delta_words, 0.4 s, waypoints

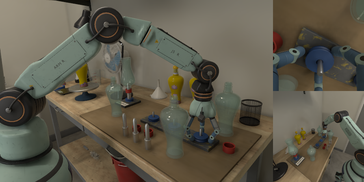R 219 382 616, -1 100 1, -63 -1 78, 57, tips 0 -37 146, 31 18 146, -32 18 146. Base. Camera 419, -2 29 96, 100 7 0

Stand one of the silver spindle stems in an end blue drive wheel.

R left 2 up 39 away 10 tipaway 0 close 11t500508501i493496501m506497501 B500500500
